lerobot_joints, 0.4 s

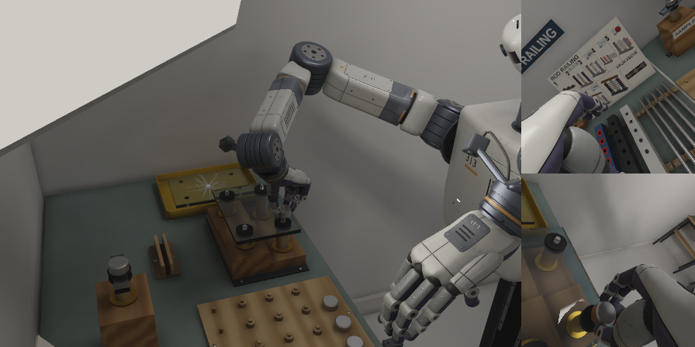R joints 112 33 -114 95 122 -113 -157, 460 -220 942, 0 0 -100, -82 -57 0, 27, tips 14 27 124, 24 69 125, 6 68 125, -10 43 56, -22 42 51. L joints 107 68 -63 116 87 -101 46, 460 306 1135, 0 0 -100, -100 0 0, 96, tips 15 12 123, 21 -106 124, 4 -106 125, -13 -107 122, -28 -104 102. Torso joints 593. Base. Camera 798 692 1596, -26 -83 -50, -96 30 0
{"right_j1.pos": 112.4, "right_j2.pos": 33.5, "right_j3.pos": -113.8, "right_j4.pos": 95.0, "right_j5.pos": 121.6, "right_j6.pos": -112.6, "right_j7.pos": -157.4, "right_grip.pos": 28, "right_thumb_x.pos": 14.2, "right_thumb_y.pos": 26.6, "right_thumb_z.pos": 123.9, "right_index_x.pos": 23.7, "right_index_y.pos": 68.5, "right_index_z.pos": 125.1, "right_middle_x.pos": 5.6, "right_middle_y.pos": 68.2, "right_middle_z.pos": 124.7, "right_ring_x.pos": -10.0, "right_ring_y.pos": 43.0, "right_ring_z.pos": 55.6, "right_little_x.pos": -21.8, "right_little_y.pos": 41.7, "right_little_z.pos": 50.9, "left_j1.pos": 106.7, "left_j2.pos": 68.0, "left_j3.pos": -62.7, "left_j4.pos": 116.2, "left_j5.pos": 87.0, "left_j6.pos": -100.8, "left_j7.pos": 46.1, "left_grip.pos": 100, "left_thumb_x.pos": 15.1, "left_thumb_y.pos": 12.0, "left_thumb_z.pos": 123.1, "left_index_x.pos": 21.1, "left_index_y.pos": -105.7, "left_index_z.pos": 124.2, "left_middle_x.pos": 4.0, "left_middle_y.pos": -106.2, "left_middle_z.pos": 125.3, "left_ring_x.pos": -12.5, "left_ring_y.pos": -106.9, "left_ring_z.pos": 121.5, "left_little_x.pos": -28.1, "left_little_y.pos": -104.4, "left_little_z.pos": 102.2, "t1.pos": 592.7, "forward.pos": 0.0, "left.pos": 0.0, "turn_left.pos": 0.0}

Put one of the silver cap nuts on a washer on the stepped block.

{"right_j1.pos": 111.7, "right_j2.pos": 33.3, "right_j3.pos": -113.9, "right_j4.pos": 94.8, "right_j5.pos": 121.0, "right_j6.pos": -112.1, "right_j7.pos": -157.2, "right_grip.pos": 12, "right_thumb_x.pos": 15.2, "right_thumb_y.pos": 41.5, "right_thumb_z.pos": 120.0, "right_index_x.pos": 22.6, "right_index_y.pos": 60.2, "right_index_z.pos": 123.2, "right_middle_x.pos": 5.5, "right_middle_y.pos": 61.4, "right_middle_z.pos": 122.4, "right_ring_x.pos": -10.2, "right_ring_y.pos": 43.3, "right_ring_z.pos": 55.4, "right_little_x.pos": -21.4, "right_little_y.pos": 41.7, "right_little_z.pos": 50.9, "left_j1.pos": 106.7, "left_j2.pos": 68.0, "left_j3.pos": -62.7, "left_j4.pos": 116.2, "left_j5.pos": 87.0, "left_j6.pos": -100.8, "left_j7.pos": 46.1, "left_grip.pos": 100, "left_thumb_x.pos": 15.1, "left_thumb_y.pos": 12.0, "left_thumb_z.pos": 123.1, "left_index_x.pos": 21.1, "left_index_y.pos": -105.7, "left_index_z.pos": 124.2, "left_middle_x.pos": 4.0, "left_middle_y.pos": -106.2, "left_middle_z.pos": 125.3, "left_ring_x.pos": -12.5, "left_ring_y.pos": -106.9, "left_ring_z.pos": 121.5, "left_little_x.pos": -28.1, "left_little_y.pos": -104.4, "left_little_z.pos": 102.2, "t1.pos": 592.8, "forward.pos": 0.0, "left.pos": 0.1, "turn_left.pos": 0.0}
